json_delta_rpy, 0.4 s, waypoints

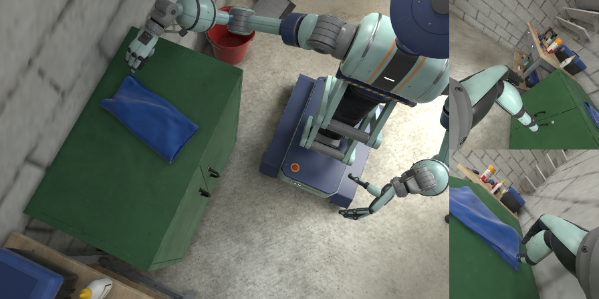R 373 -764 970, 48 -25 -84, 86 -6 51, 13, tips 15 27 124, 15 67 126, 6 43 74, -10 40 66. L 479 27 927, 7 -93 -36, -97 -14 19, 96, tips 15 12 123, 21 -106 124, 4 -106 125, -13 -107 122. Camera 784 -255 2058, -24 -11 -96, -40 91 -1

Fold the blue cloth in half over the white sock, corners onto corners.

{"right": {"position": {"x": 0.5, "y": 8.9, "z": 19.0}, "rotation": {"roll": 0.0, "pitch": 0.0, "yaw": 0.1}, "grip": 0.21, "thumb": {"thumb_x": 1.0, "thumb_y": -4.0, "thumb_z": 0.0}, "index": {"index_x": 0.0, "index_y": 5.0, "index_z": 0.0}, "middle": {"middle_x": 0.0, "middle_y": -0.1, "middle_z": 0.5}, "ring": {"ring_x": 0.0, "ring_y": 0.3, "ring_z": -0.7}}, "left": {"position": {"x": -0.6, "y": 0.1, "z": 0.2}, "rotation": {"roll": -0.1, "pitch": -0.1, "yaw": 0.0}}}
